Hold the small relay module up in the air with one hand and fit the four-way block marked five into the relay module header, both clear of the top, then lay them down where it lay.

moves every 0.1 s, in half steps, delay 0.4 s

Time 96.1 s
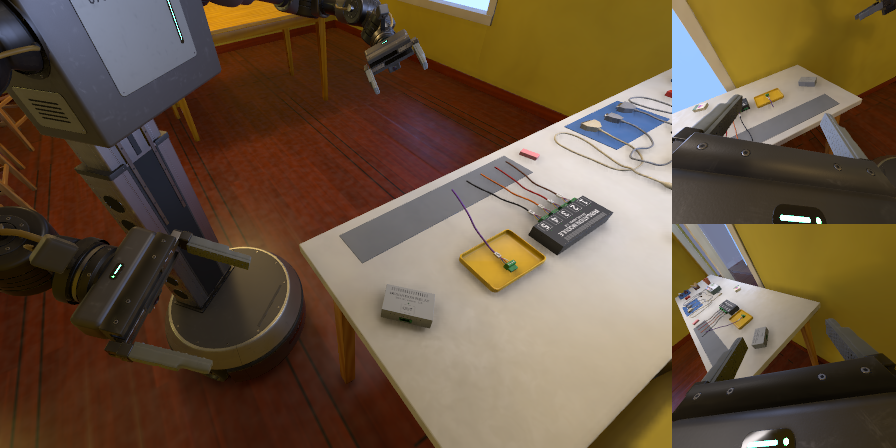C546 R466578295593536488483511402110e344568276 L532578443517522404409542493110e471557552

hold
R503500501499498503500 L501500497
R508500503495498504500 L503500492501498502496
R519498510491494510500 L509498484501498504500
R527500515487490516500 L513498473504496505500
R531498513484490519500e582460463 L518498465505496507494
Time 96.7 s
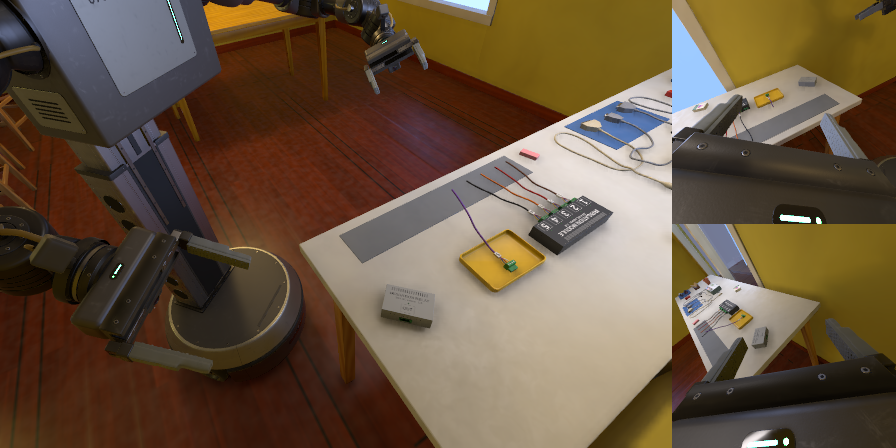C546 R466578295593536488483511402110e344568276 L532578443517522404409542493110e471557552

R531500513482490520500e593482474 L521498460506494509500
R529498514483490522500e604490480 L522496457506494509495
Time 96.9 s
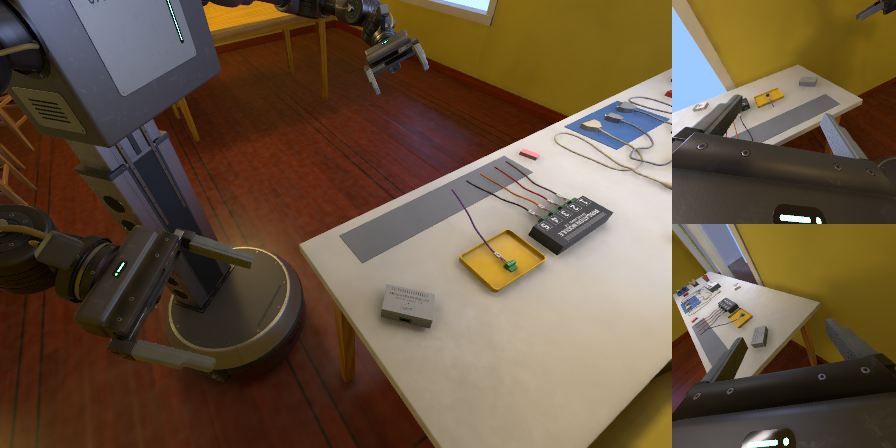C546 R467579295592538489484508402110e345567275 L533578442518523404409541493110e471557551

R532496515481488523500 L525496449506492510500
R537494518480486525500 L529496439509490512495
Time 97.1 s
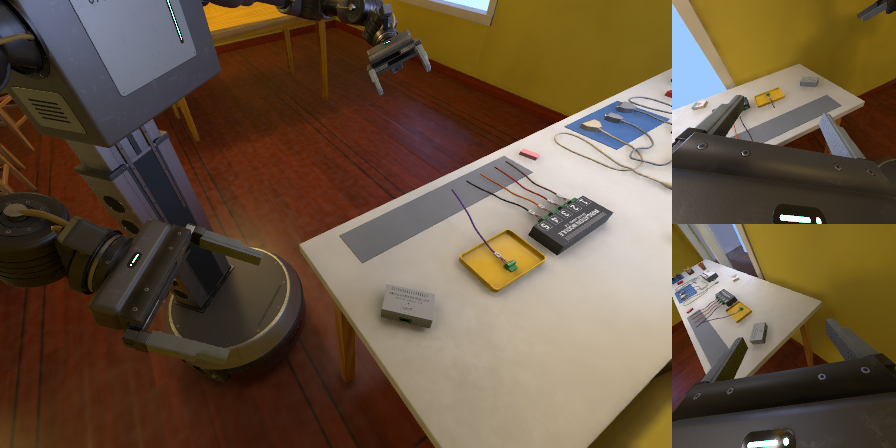C546 R470578297590543490488502401110e352562271 L534577439519525405408539492102e473558549

R542498518481484527500e625464495 L532496434509490512500
R544496519479482528500e617442497 L534496433509490512496
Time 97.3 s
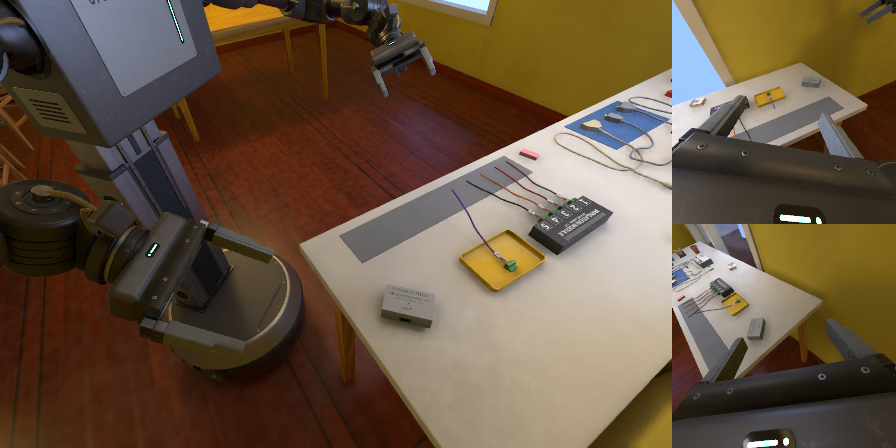C546 R473578298587548490491495401110e361560268 L537577435520527406407537491097e476559546

R542494520479480528500e600424497 L531494436507490512500
R538492519480482525500e584416499 L525494445507490512497
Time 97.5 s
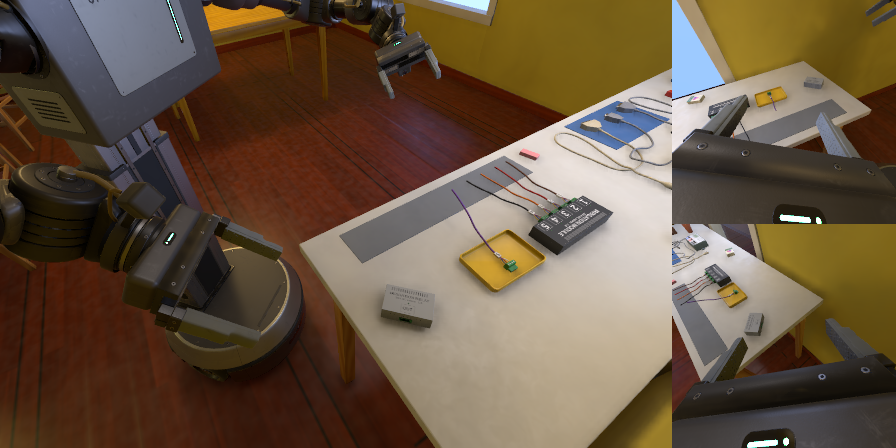C546 R477578300583554490496487401110e372559267 L539577429521530407406533489092e480561541

R533494517485484521500e567426506 L522496453506492510500
R527496515488486518500e553438509 L519498460507494506496
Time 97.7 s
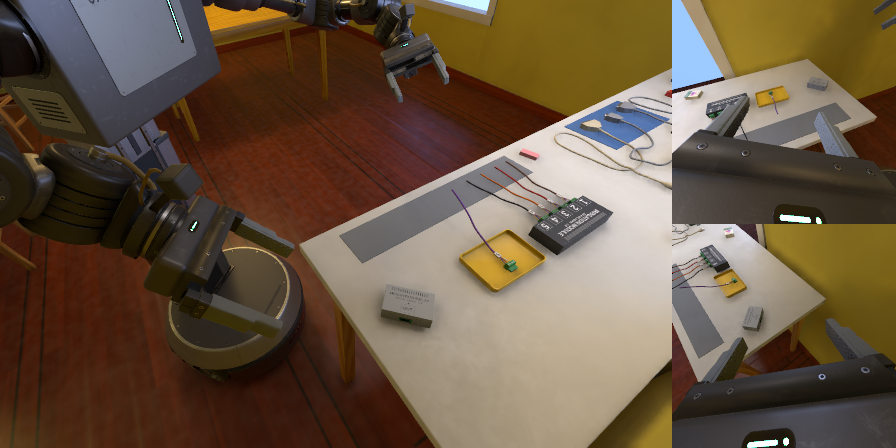C546 R481578302578562491504480402110e385556267 L543576422523534409405529487088e486562535

R529496514488484520500e553442513 L519498460505492507500
R535494516485480523500e562440521 L522494453506490509495
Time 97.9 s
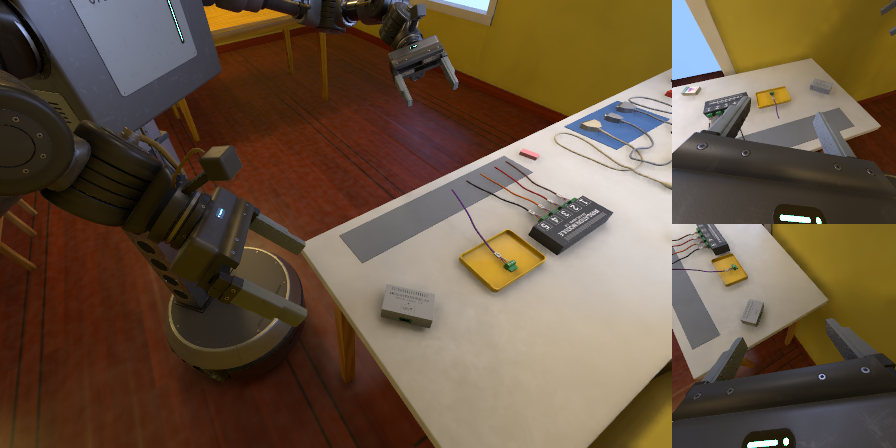C546 R486577304573568491513474404110e396549266 L546576416524537410405525484085e491562528

R538496519486478525500e564440526 L527494444506490510500
R539496521486476525500e564442531 L531496438508490510496
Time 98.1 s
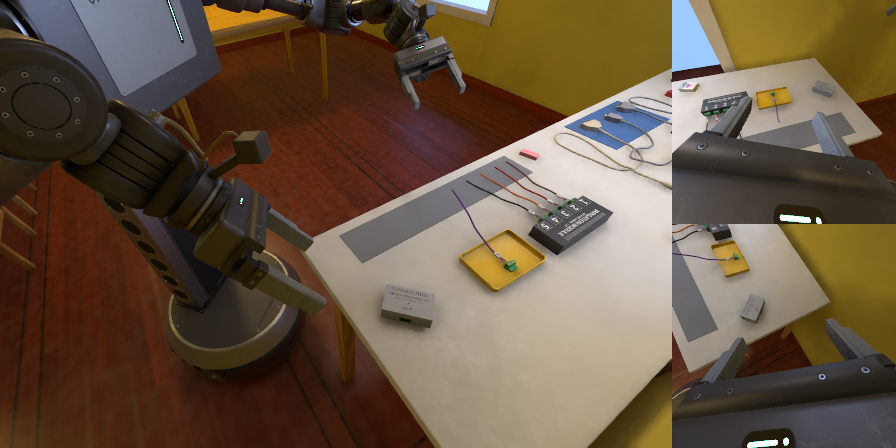C546 R489577306568572491520470407110e404541267 L549576411525540412404522482081e494562522

R538494519486476525500e561444534 L529496439508490510500
R538494519488476524500e560450538 L527494442506488510500
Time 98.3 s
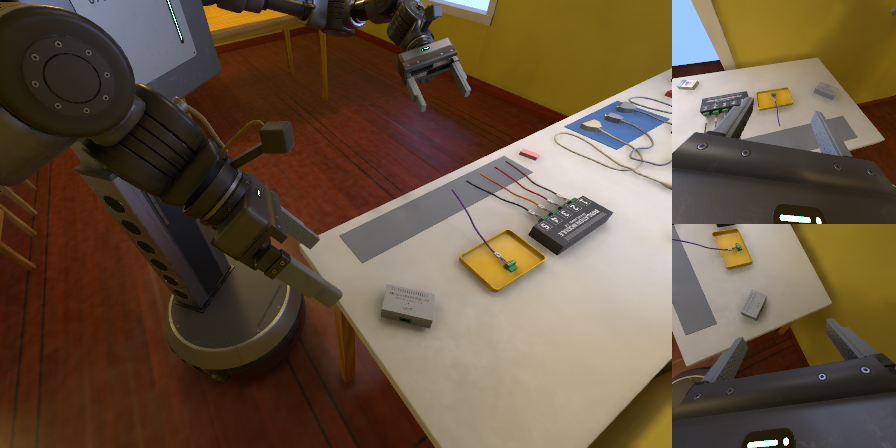C546 R492576307563577492528467410110e409535268 L551575407527542413404520480076e497561518

R533494517489478522500e551456536 L522496453506490509500
R528494517492480518500e541456533 L519496462505492507494
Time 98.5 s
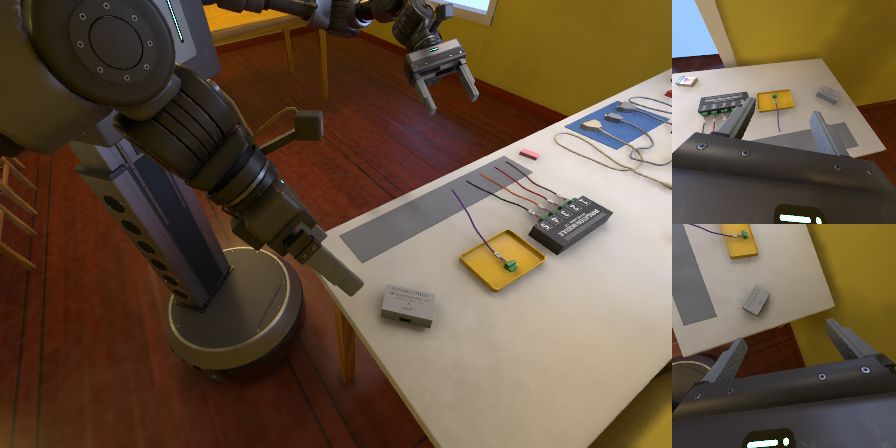C546 R496576309557582492538465414110e416529271 L554575401528545415404517477072e500560511

R528496517494480517500e540458536 L519496462505492507500
R533494517493478520500e549454547 L523496454505490507495
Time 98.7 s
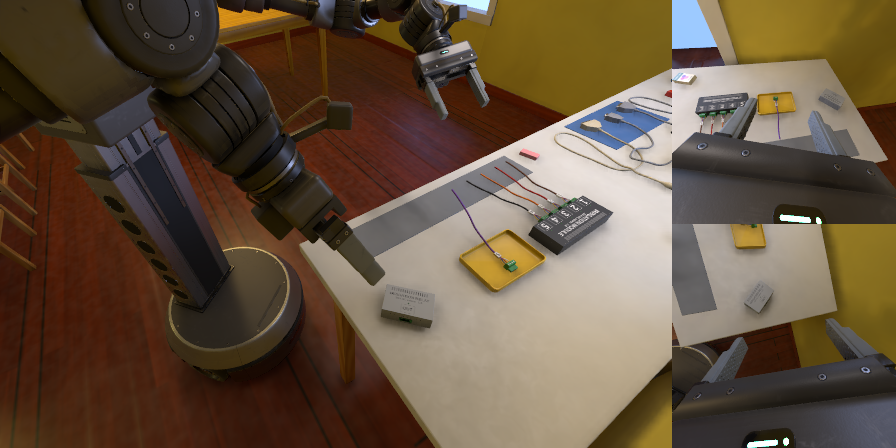C546 R500576311550586493549465420110e422523274 L557574394529548418404514474072e504558503

R535494518492476523500e553450557 L527494444506488509500
R538494519493474524500e554450565 L531496436506488510495
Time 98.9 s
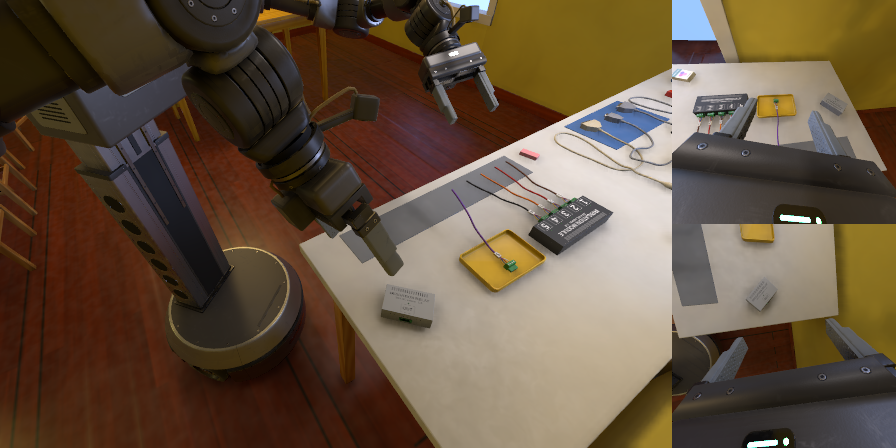C546 R503575313543590493558467425110e428518278 L559574389531551419405512471067e506556497

R539494521494472524500e557454574 L532496434508486510500
R539492521497470525500e559458584 L532494434508486510495
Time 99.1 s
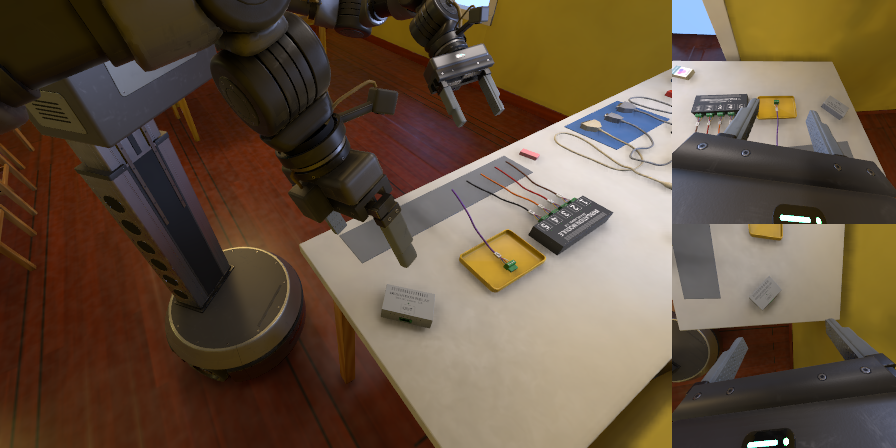C546 R506575315538592494565469431110e432514282 L562573385532553421406510469061e507554491

R538492519497470525500e560464597 L531492436506486510500
R538494519497472525500e561474611 L529492439506486509500
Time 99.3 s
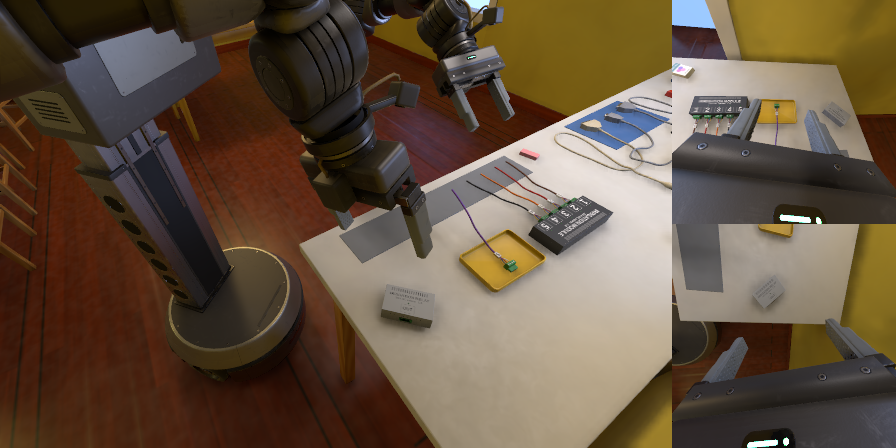C546 R510574317530595495574473438110e437508288 L565573379533555424407507465056e509551484

R538494519498474522500e564488623 L526494447505488507500
R535494518497476520500e559500633 L522496459504490505497
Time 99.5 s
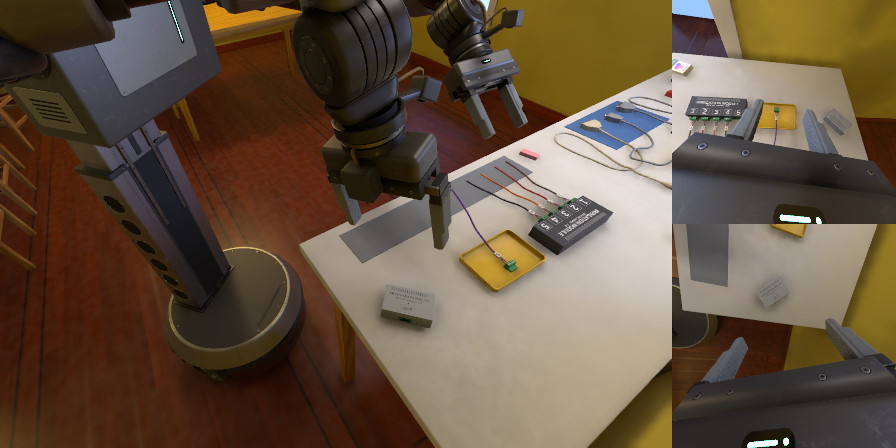C546 R514573319522598496582479447110e443504296 L568573372534559427408504461051e510547474

R525494514498480516500e547514617 L515498473503492503500
R519492510499486509500e533518588 L508496482503494503500
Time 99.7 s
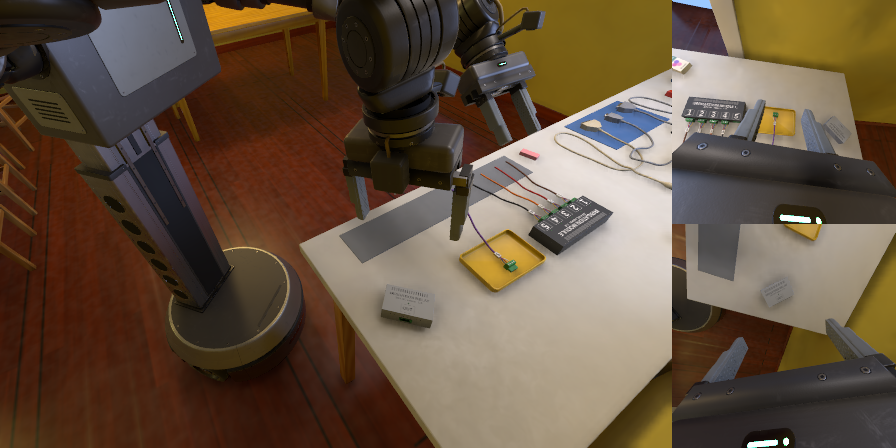C546 R518573321513599497589487456110e449500305 L571572365535562430410502456051e510542464

R508494503500494504500e516514545 L503498492
hold
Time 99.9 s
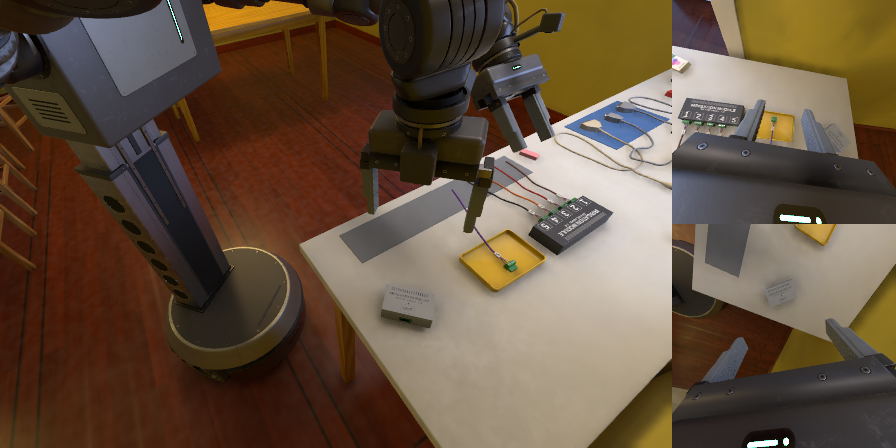C546 R522572323505600498593495464110e456498318 L574572360536564432412500453048e508537454

hold
hold
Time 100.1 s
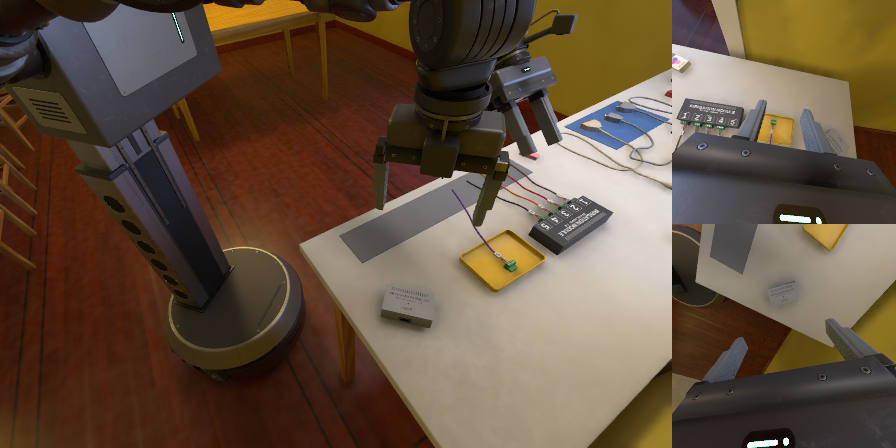C546 R525571325500600497596499471110e461499332 L576572358537565434413500451048e507534448

hold
R501504502 L501502502
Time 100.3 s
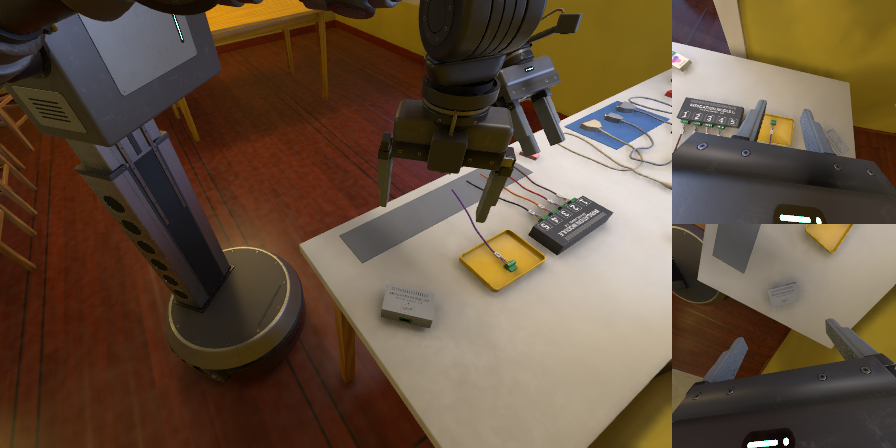C546 R525571325499600497596500473110e463501337 L576571357537566434413499450048e505531445

R500512500e500512500 L500510500e501514504
R500522500e500524500 L498522501e501526504
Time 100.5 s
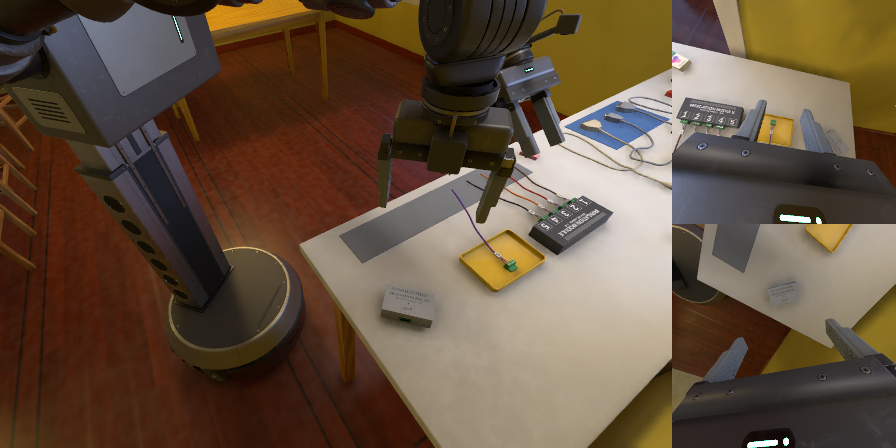C546 R525571325499600497596500473110e463501338 L576571357537566435413499450048e505532444

R500534500e499534498 L500536500e501538502
R502542499e499540498 L502542499e501542502
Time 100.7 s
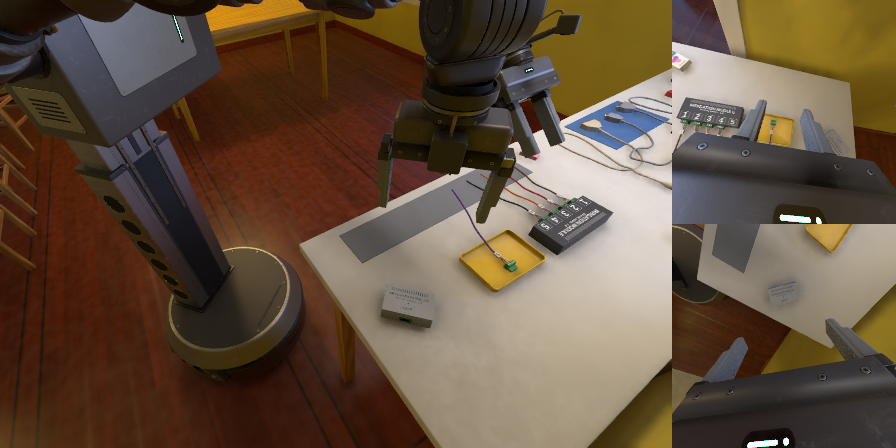C546 R525571325499600497596500472110e463501338 L576572357537566434413499450048e505532444

R500552500e500548496 L500554500e501550502
R500550500e500546496 L500550500e501548502
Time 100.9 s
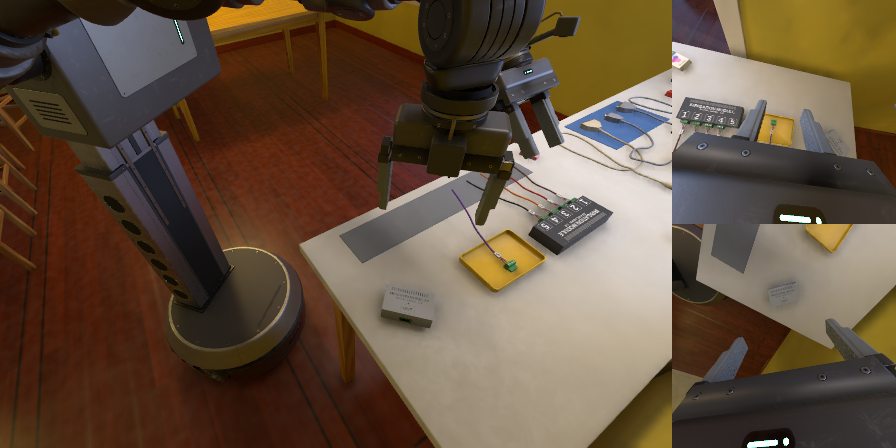C546 R525573325499600497596500472110e463502338 L576573357537566434413500450048e506532445

R500546500e500544496 L500544500e501544502
R500538500e499540498 L500536500e500540500
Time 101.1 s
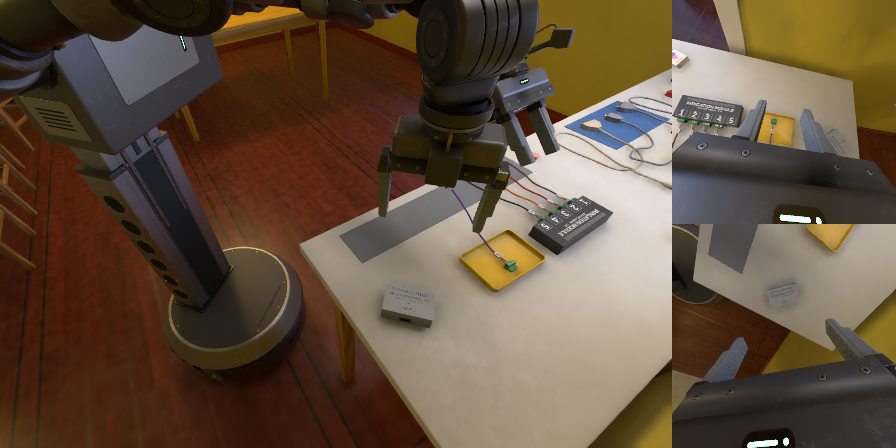C546 R525577325499600497596500472110e463505338 L576577357537566434413499450048e506536445

R498536501e499540498 L500536500e501540502
R498540501e499544498 L500542500e501544502
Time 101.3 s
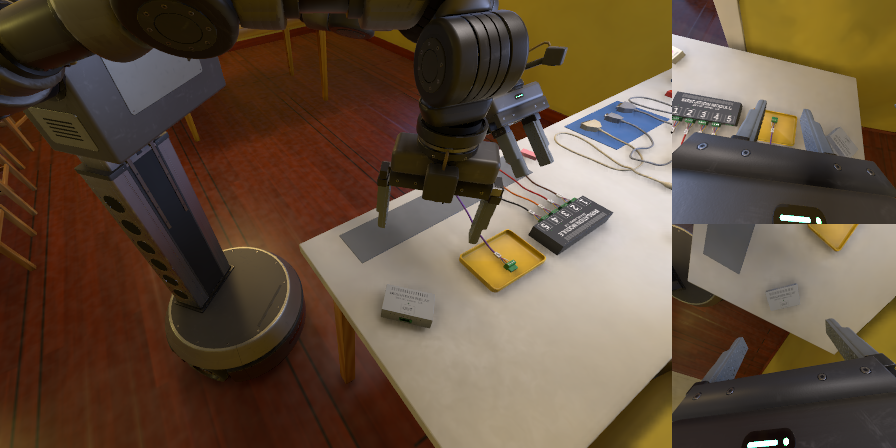C546 R526582325499600497596500472110e463510337 L576583357537566434413499450048e506541445

R500546500e500546500 L500546500e501546502
R502546499e500546500 L500544500e501544502
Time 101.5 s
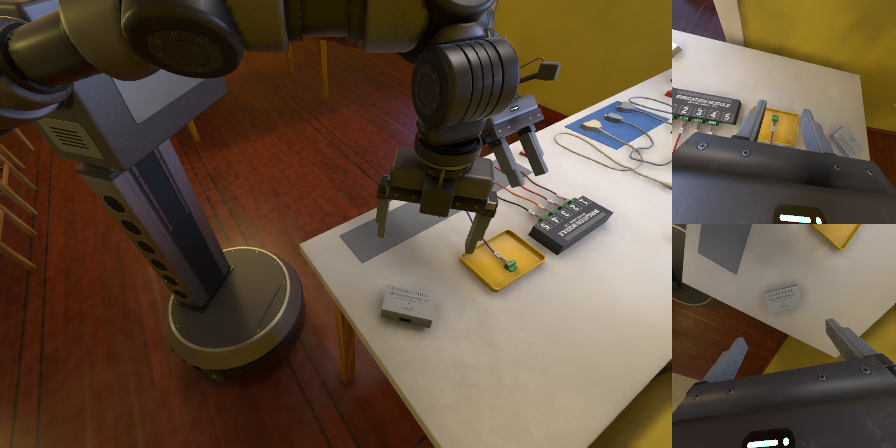C546 R526587325499600497596500472110e463515337 L576587357537566434413499450048e506546445

R500546500e500546500 L500546500e501546502
R498544501e499546498 L500544500e500546500
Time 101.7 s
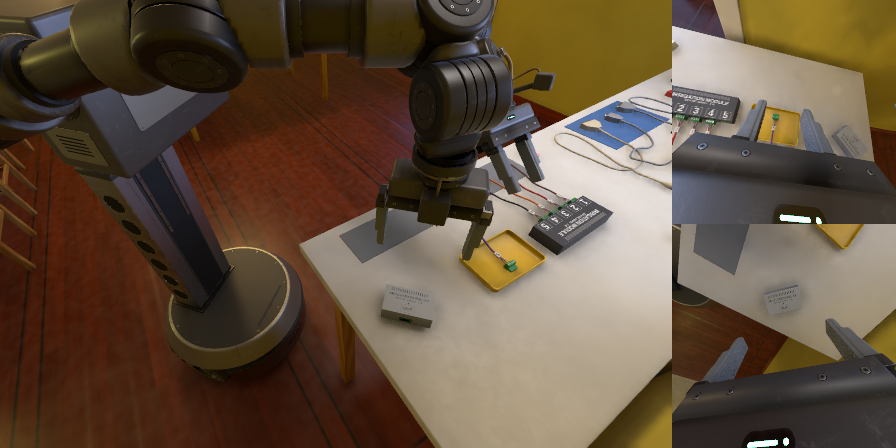C546 R525591325499600497596500472110e463519337 L576591357537566434413500450048e506550445

R498542501e500546500 L500544500e500546500
R500546500e499546498 L499546498e500548500
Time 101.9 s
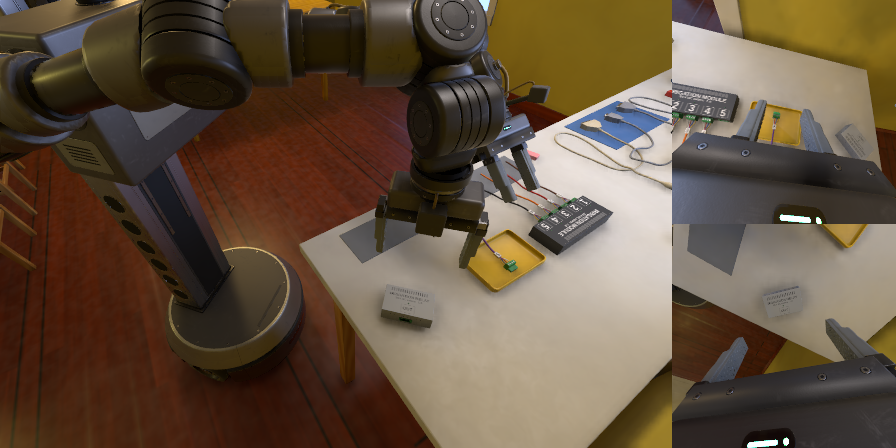C546 R526596325499600497596500472110e463524337 L576596357537566434413500450048e506555445

R500546500e500548500 L500546500e501548502
R500546500e500548500 L500546500e501548502
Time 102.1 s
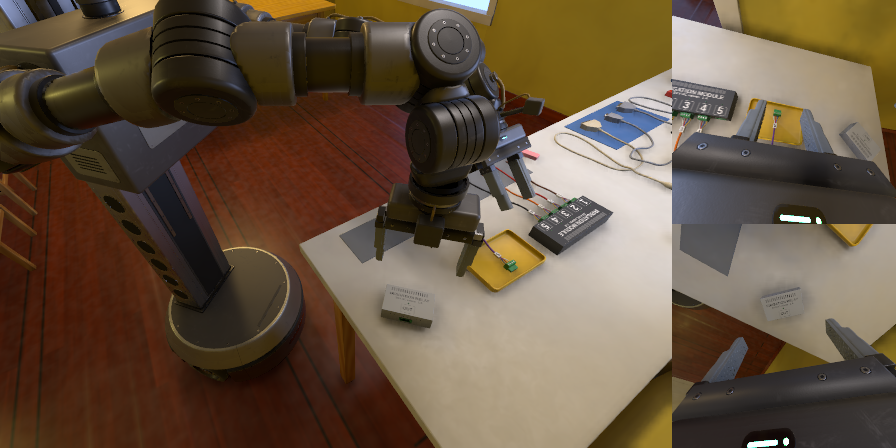C546 R526601325499600497596500472110e463528337 L576601357537566434413500450048e506560445

R500548500e500548500 L500546500e501548502
R500548500e499548498 L498548501e501550502
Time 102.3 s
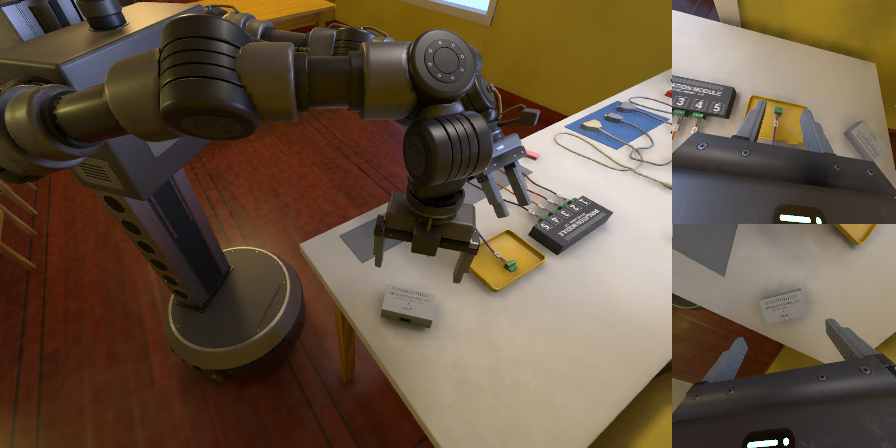C546 R525605325499600497596500472110e463533337 L576606357537566434413500450048e506564445

R500546500e500548500 L500546500e501548502
R500540500e501546502 L500540500e500542500
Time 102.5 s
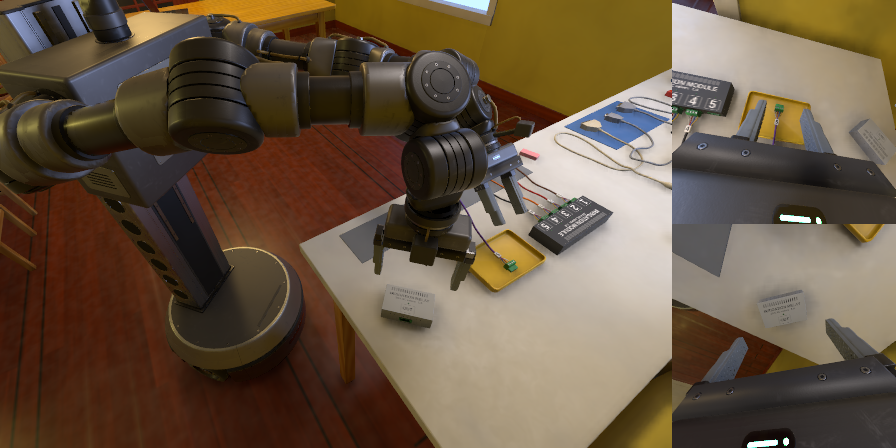C546 R526610325499600497596500472110e463538337 L576611357537566434413500450048e506569445

R498530501e500540504 L500530500e500534500
R498518501e499526503 L500518500e497524499
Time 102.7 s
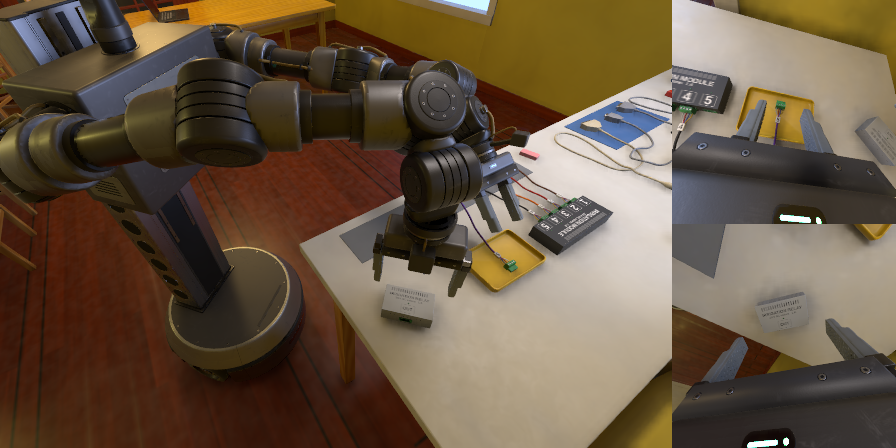C546 R526615325499600497596500472110e463543337 L576616357537566434413500450048e506574445

L498508501e500510500
hold
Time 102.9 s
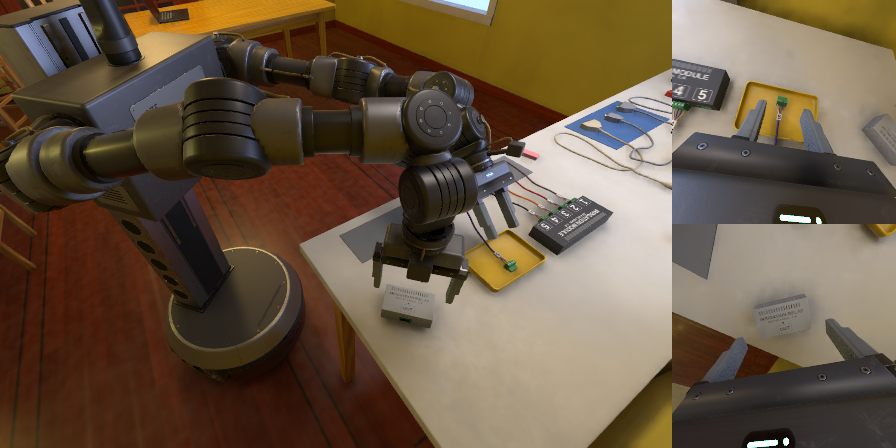C546 R526620325499600497596500472110e463548337 L576621357537566434413499450048e506579445

R500502500
L500502500
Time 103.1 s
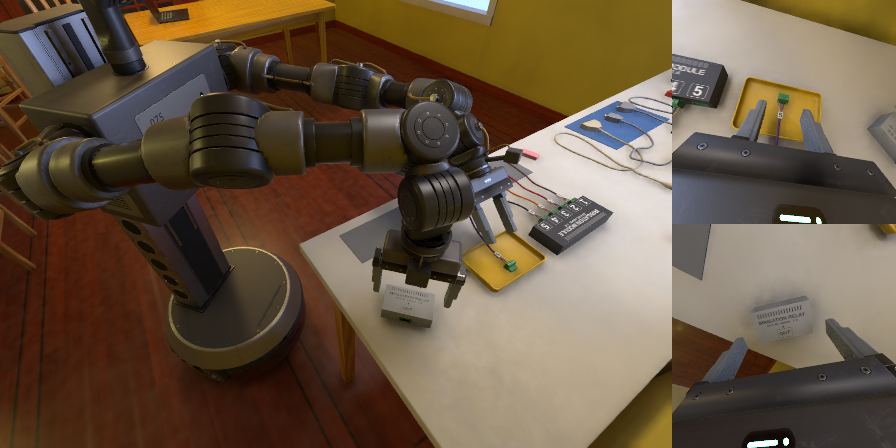C546 R525623325499600497596500472110e463552338 L576623357537566434413500450048e506583445

hold
R500502500 L499502498
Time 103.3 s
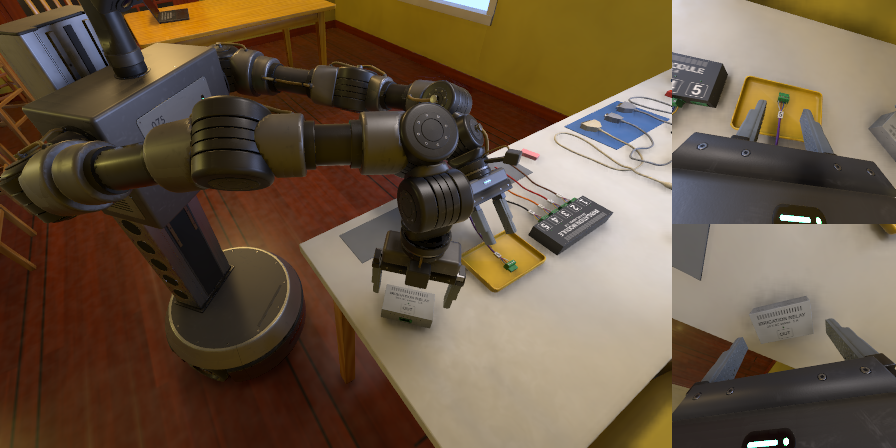C546 R525623325499600497596500472110e463553338 L576624357537566434413499450048e506584445

R497510497 L502508493
R498518494 L504516490
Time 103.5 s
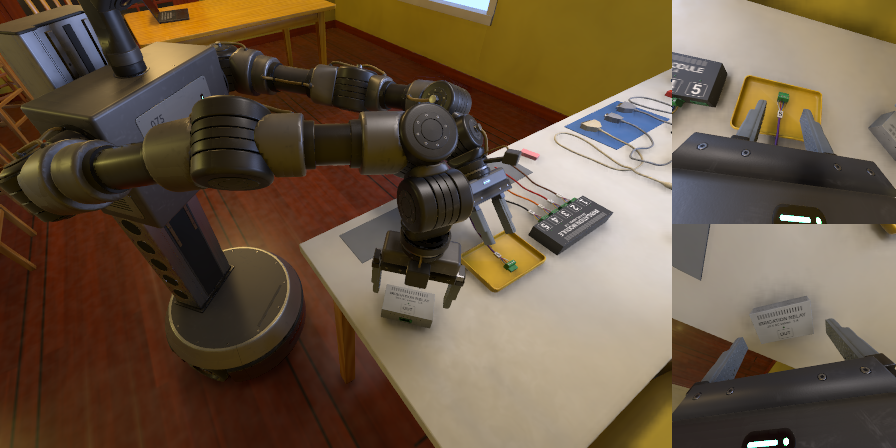C546 R525623325499600497596500472110e463553338 L576624357537566434413499450048e506584445

R497522493 L507520486500502500500
R498520494e494500481 L507518486
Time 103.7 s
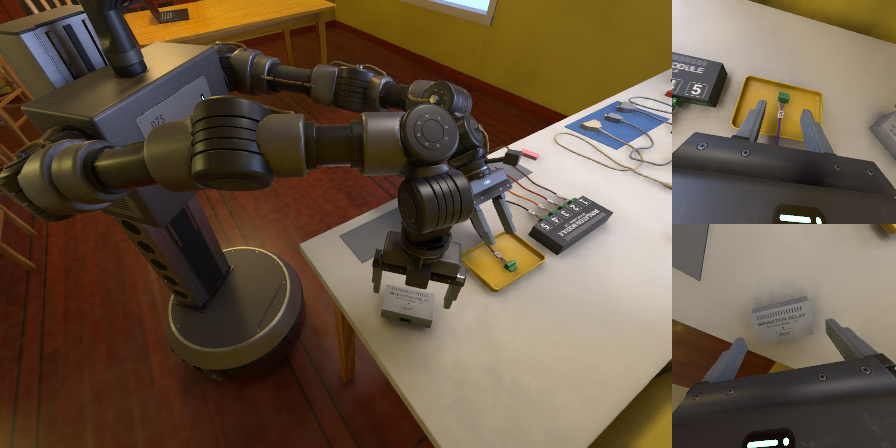C546 R526623325499600497596500472110e463554338 L576624357537566434413499450048e506584445

R498518494 L505518485
R498518494 L504520483499498498500e475494454
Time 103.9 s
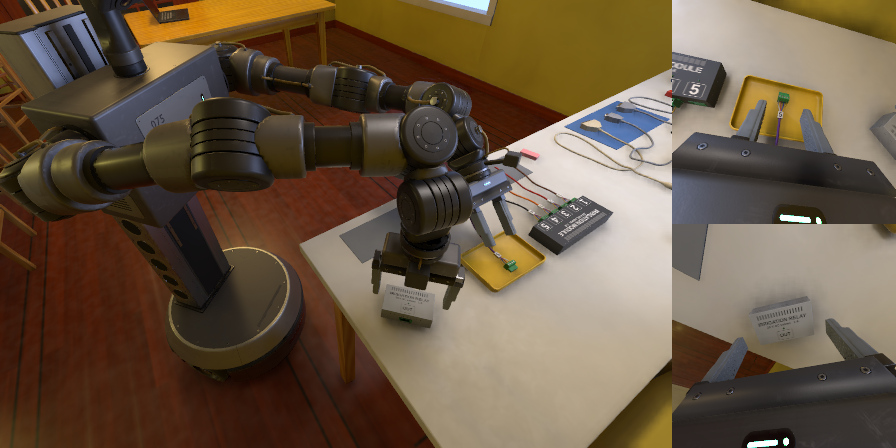C546 R525625324499600497596500472110e463554337 L576625356537566434413499450048e505584444

R498520494 L507518486
R499524496e499508481 L513514490
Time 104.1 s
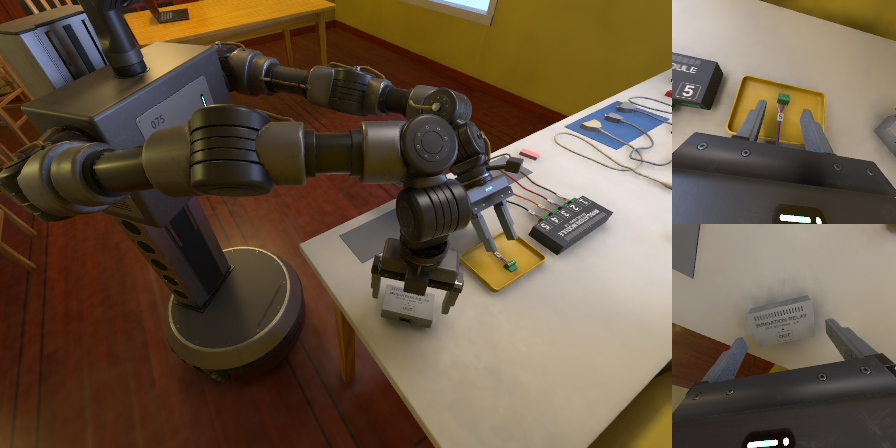C546 R525627324499600497596500472110e463555336 L577627355537566434413499451048e504583440

R499524498 L515514488
R499522498 L510514483
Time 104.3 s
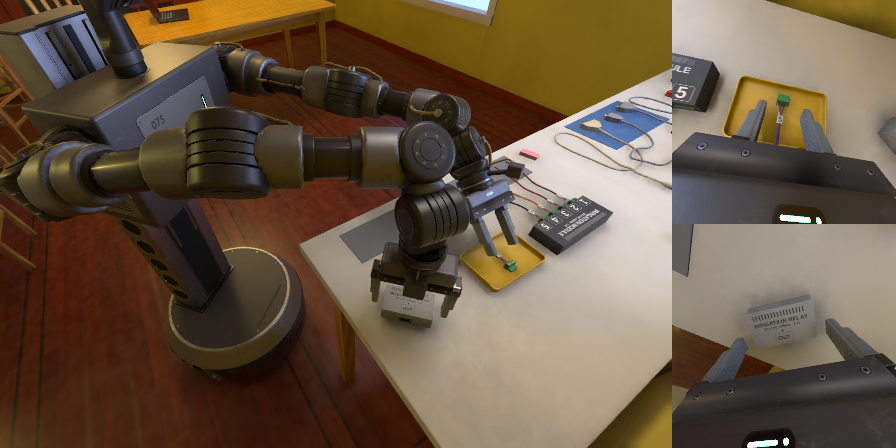C546 R525629323499600497596500472110e463555334 L577629353537566434413499451048e501581434

R497524499 L509522484
R502516499 L505520485
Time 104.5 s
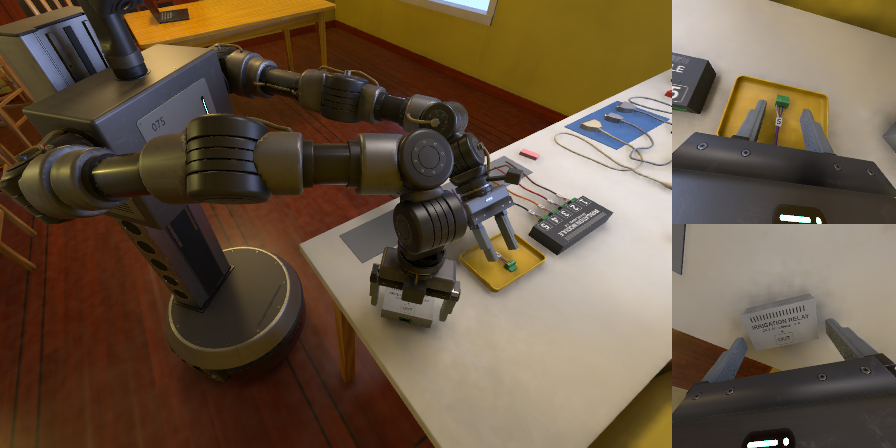C546 R525631323499600497596500472110e463556333 L578631352538565434413500450048e499582430

R500510500 L500514494503502501500
hold
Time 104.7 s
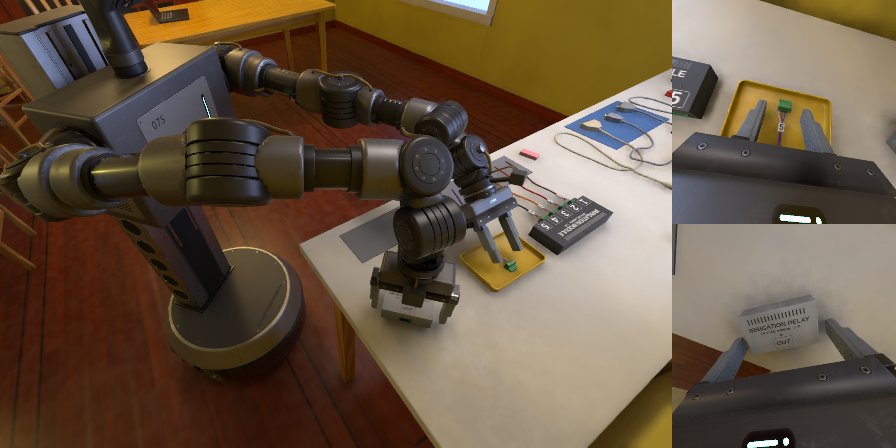C546 R525633322499600497596500472110e463556332 L580631351539564434414500450048e497582428

L501500502
R500500500500500500460 L500502500500500500460
